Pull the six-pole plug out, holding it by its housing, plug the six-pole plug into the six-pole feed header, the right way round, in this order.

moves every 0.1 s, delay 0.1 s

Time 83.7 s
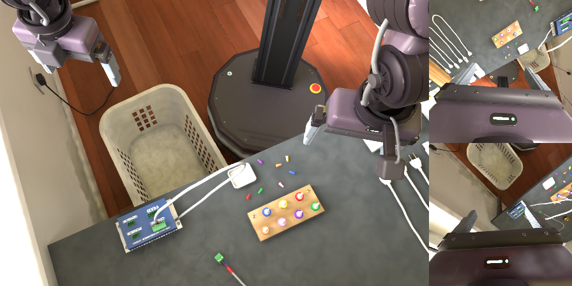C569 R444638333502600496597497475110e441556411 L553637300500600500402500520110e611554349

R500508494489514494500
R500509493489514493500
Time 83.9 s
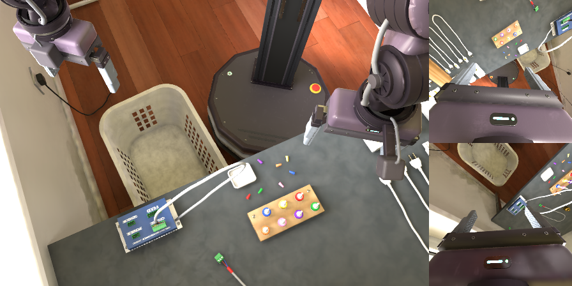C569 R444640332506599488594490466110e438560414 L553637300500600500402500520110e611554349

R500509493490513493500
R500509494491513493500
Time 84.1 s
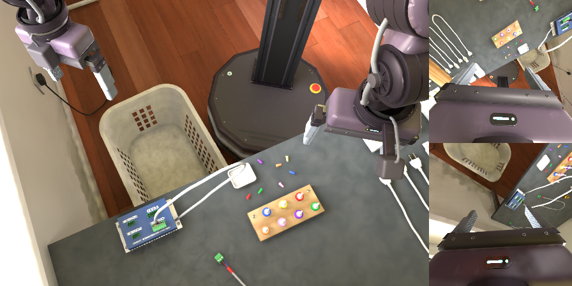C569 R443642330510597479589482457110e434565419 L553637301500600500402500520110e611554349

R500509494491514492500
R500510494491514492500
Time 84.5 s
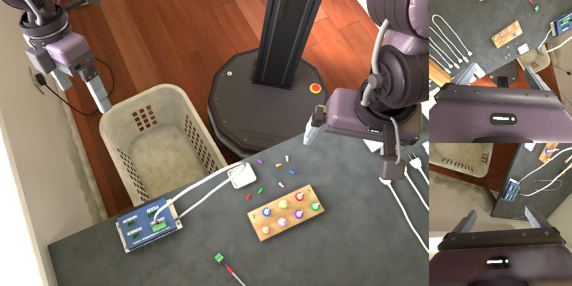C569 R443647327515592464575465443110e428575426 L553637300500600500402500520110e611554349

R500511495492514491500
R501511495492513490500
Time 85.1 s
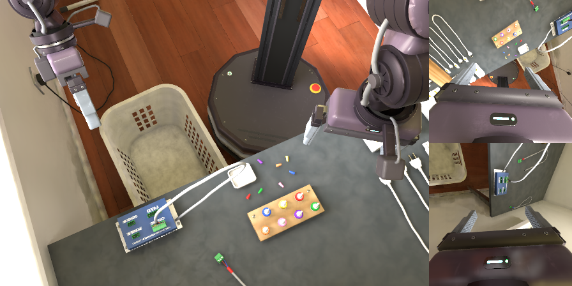C569 R442655322520580443544441432110e425592436 L553637300500600500402500520110e611554349

R501510496495511490500
R501507497496509492500
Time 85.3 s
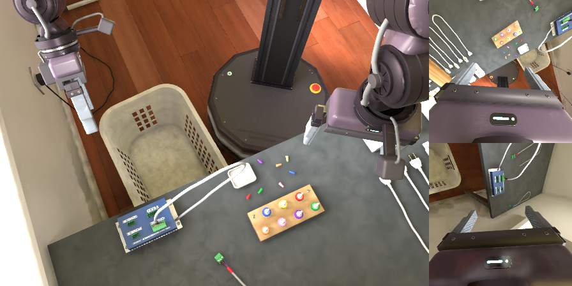C569 R442658321521576438532435431110e425596439 L553637301500600500402500520110e611554349

R502506499496507494500
R501506499497506495500
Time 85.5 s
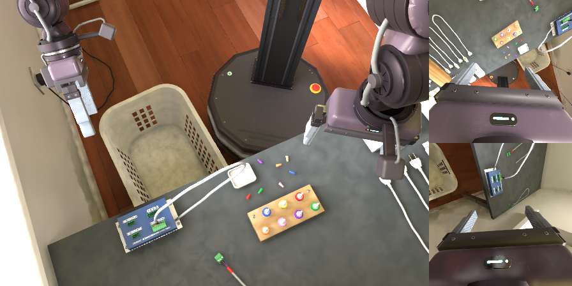C569 R442660320521573435524431431110e425599441 L553637300500600500402500520110e611554349

R500506499497506494500e501506502
R501505499497505494500e501506501
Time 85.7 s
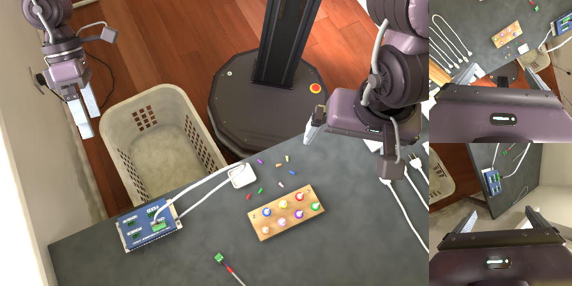C569 R442662320521570432518429432110e425601442 L553637301500600500402500520110e611554349

R503505498498505494500e502522501
R503504497498505495500e503528500
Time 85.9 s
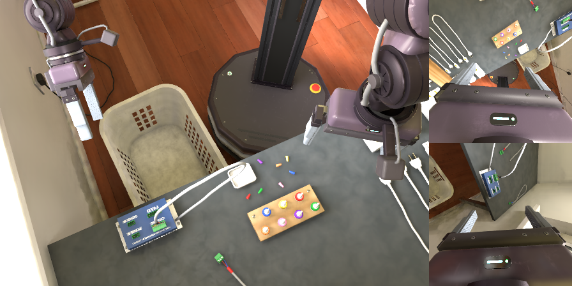C569 R442663320521568430512427433110e425603443 L553637300500600500402500520110e611555349

R505507496498506493500e504531499
R506512497497508490500e507534501
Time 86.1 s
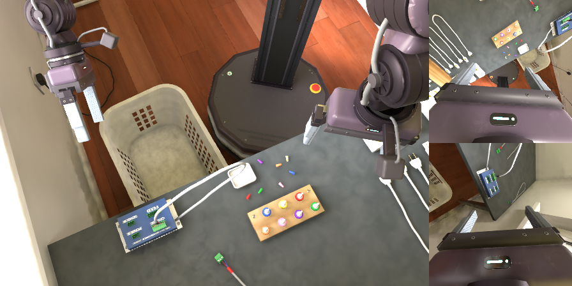C569 R442664318521566428506426433110e426609444 L553637301500600500402500520110e611554349

R504514497496510487500e512543504
R504515496496511486500e516547503
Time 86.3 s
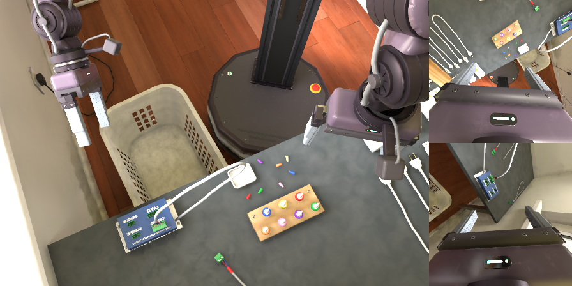C569 R443668317522561424491424436110e429621445 L553637300500600500402500520110e611554349

R504514495496511486500e519546501 L501499502
R505515494497510485500e522544498
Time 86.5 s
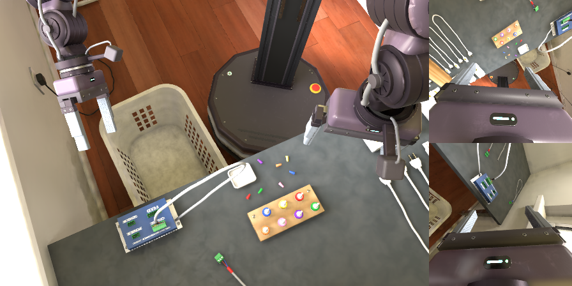C569 R444672316522557421477424439110e433631446 L553637301500600500402500519110e611554349

R506516493497509485500e524541496
R507516493497509485500e525538494
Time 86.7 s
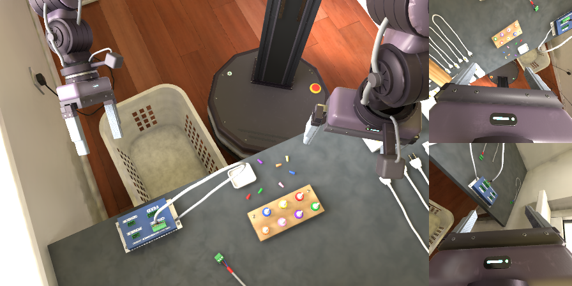C569 R444675314523553419467426442110e436636446 L553637301500600500402500520110e611554349

R507516493498508484500e527536492
R507515493498508483500e528533490
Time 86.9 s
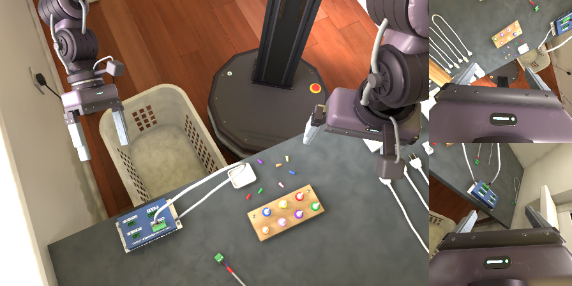C569 R446679312523549416455429446110e442645445 L553637301500600500402500520110e611554349

R508516492498507483500e529530488
R509516492499507484500e529527485
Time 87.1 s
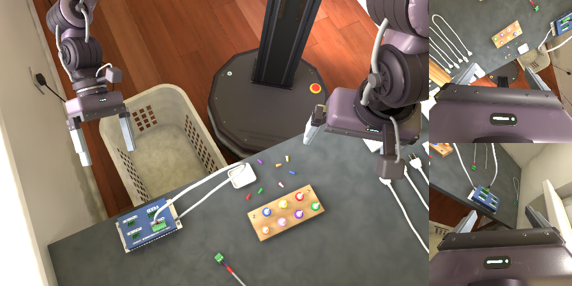C569 R447682311525545414442436450110e448652444 L553637301500600500402500520110e611554349

R510515492499506484500e529524484
R510515491499505483500e529522481
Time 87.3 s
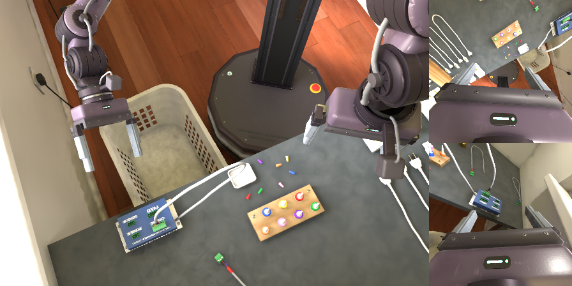C569 R449686308526541413432443453110e455658441 L553637301500600500402500520110e611554349

R511515491500505482500e528519479
R512515491500504482500e527515477
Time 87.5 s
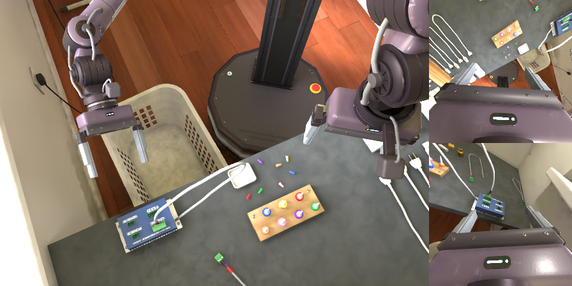C569 R451690306528537411423453456110e461663437 L553637301500600500402500520110e611554349

R513515491500503482500e525512476
R514514490501502483500e521508475
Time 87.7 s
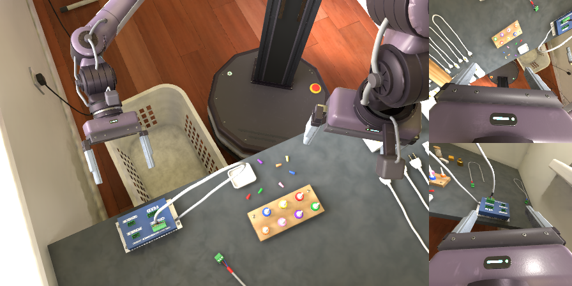C569 R454693304530533410416464459110e468667433 L553637301500600500402500520110e611554349

R514513490501501483500e518505474
R513511492501500485500e514503476
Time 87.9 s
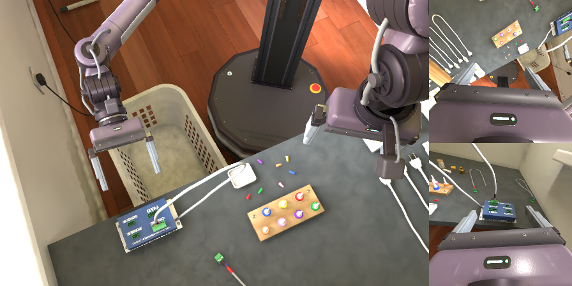C569 R457697302534529410412476459110e473669428 L553637301500600500402500520110e611554349

R512509493501500487500e510501479
R510507494501500489500e507499482
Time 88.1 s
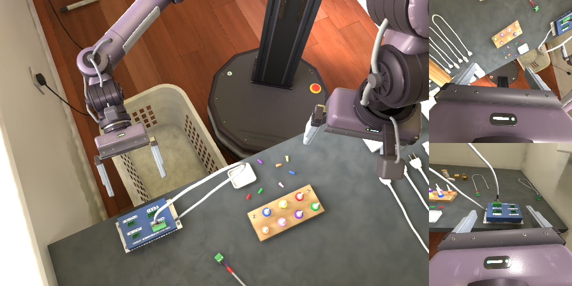C569 R460700299537525411409489459110e477670421 L553637301500600500402500520110e611554349

R509505496500500491500e504498485
R507503497500500494500e502498488
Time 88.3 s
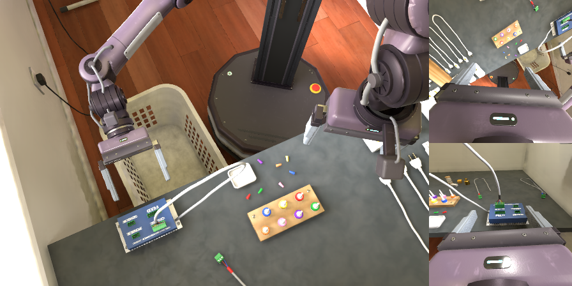C569 R461701298539523411409495459110e478670419 L553637301500600500402500520110e611554349

R505502498500499496500e500499491
R503501499e499499494
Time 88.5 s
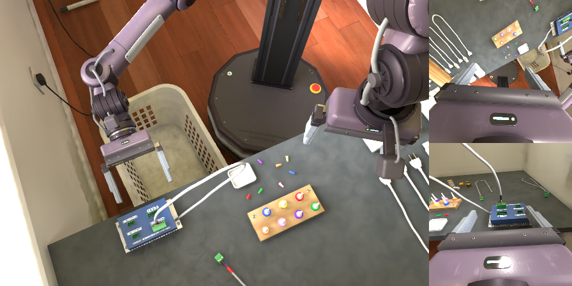C569 R463702297540521411409499459110e479670417 L553637301500600500402500520110e611554349

R502499501501500499500
R501498501
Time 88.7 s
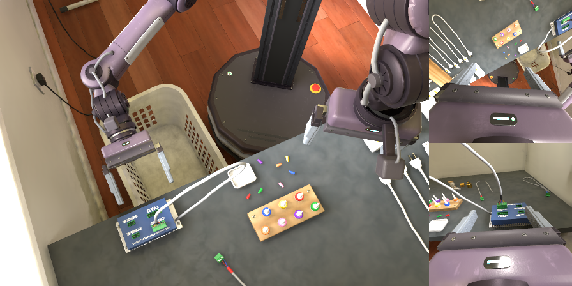C569 R463702297541521411409500459110e479670416 L553637301500600500402500520110e611554349

hold
R501500500499500501460
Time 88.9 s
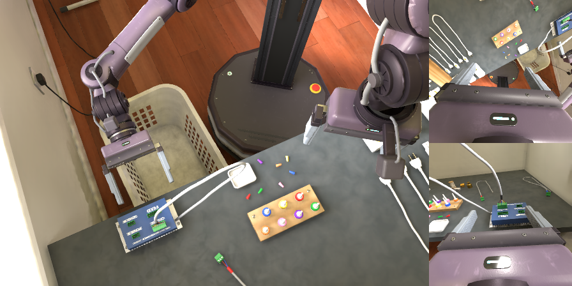C569 R463702297540521411409501459110e479670416 L553637301500600500402500520110e611554349

R502505493499500501460
R505510485500500500460e499493477
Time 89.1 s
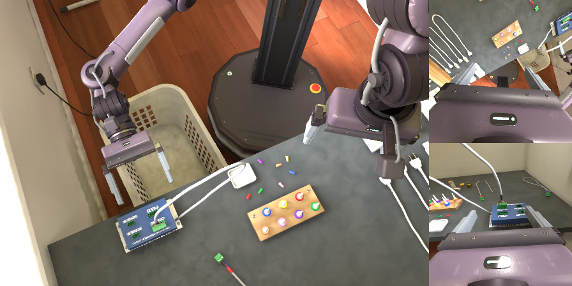C569 R463703296540521411409500459110e479669415 L553637301500600500402500520110e611554349

R508509479e504492469
R512505477e507492469
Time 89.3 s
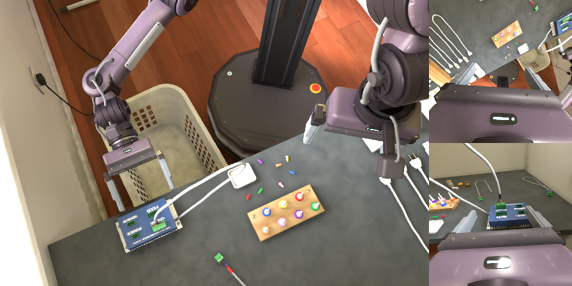C569 R464705292541521411409500459108e479668412 L553637301500600500402500520110e611554349

R513503478501500500460e505491473
R512503480500500500460e500491477
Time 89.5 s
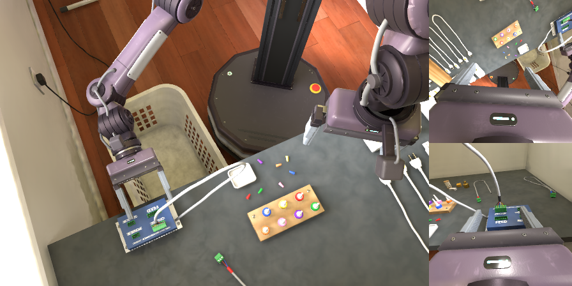C569 R467707286541521411409501458071e481666402 L553637300500600500402500520110e611554349

R508503485500500501473
R506502489
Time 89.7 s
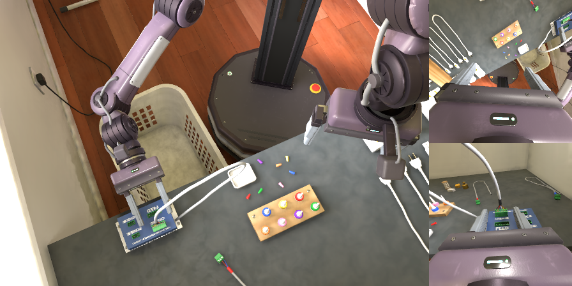C569 R469708282541520411409500458050e481665400 L553637301500600500402500520110e611554349

R504501493
R503501496
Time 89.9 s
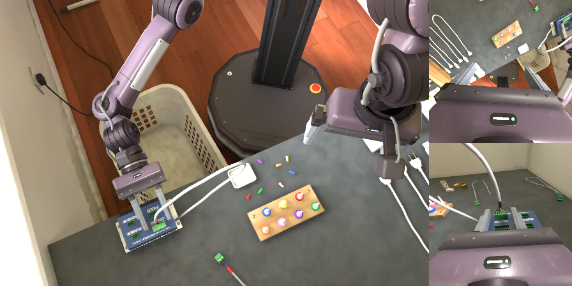C569 R470708280541521411409500458044e481664398 L553637301500600500402500520110e611554349

R502500498
R502500500
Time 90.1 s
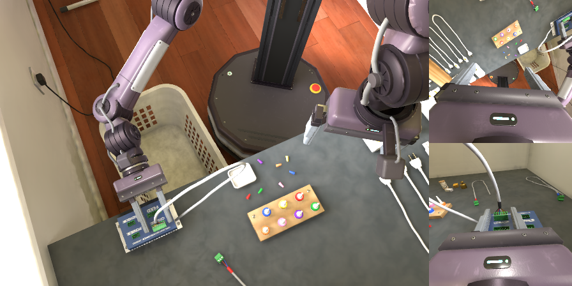C569 R470709279541521411409500458044e480663397 L553637301500600500402500520110e611554349

hold
hold
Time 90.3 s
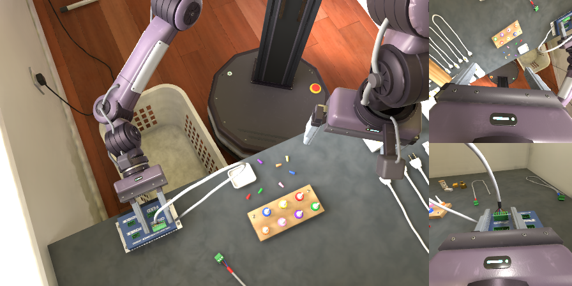C569 R470709279541521411409500458044e480663396 L553637301500600500402500520110e611554349

R501498501500500500460
R501498501500500500460
R501498501500500500460
hold
R501499502500500500460
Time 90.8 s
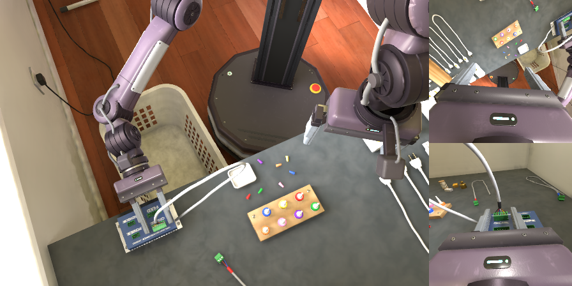C569 R470709279541521411409500458040e480663396 L553637301500600500402500520110e611554349

hold
hold
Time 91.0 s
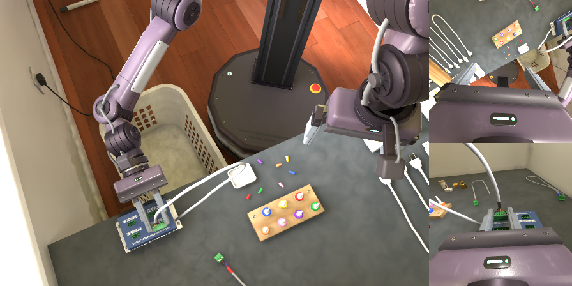C569 R470709279541521411409500458030e480662396 L553637301500600500402500520110e611554349

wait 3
R499496500499500499500
R497493499499501499500
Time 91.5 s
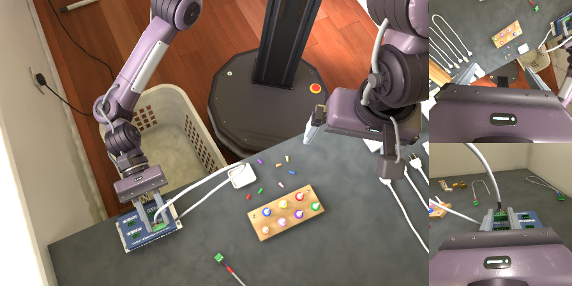C569 R470709279541521411409500458030e480662396 L553637301500600500402500520110e611554349

R495492498500501498500
R494492498500501498500
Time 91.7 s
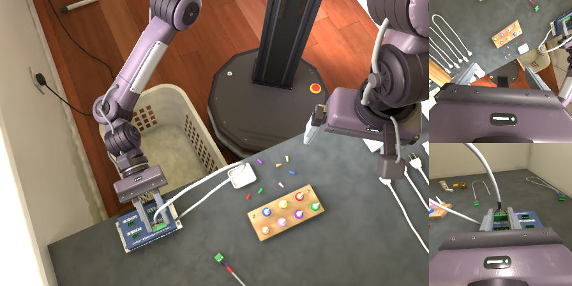C569 R470709279541521411409501458030e479662396 L553637301500600500402500520110e611554349

R493492498
R495492498
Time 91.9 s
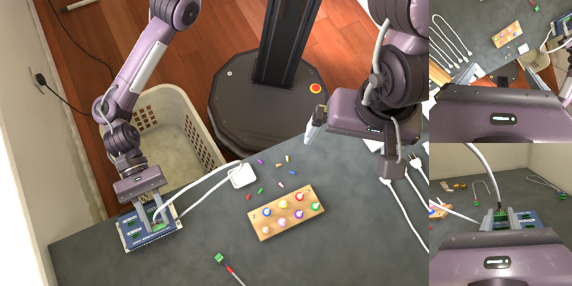C569 R470709279542521412409503458030e479662396 L553637301500600500402500519110e611554349

R500492500498500500500
R506493502498499501500
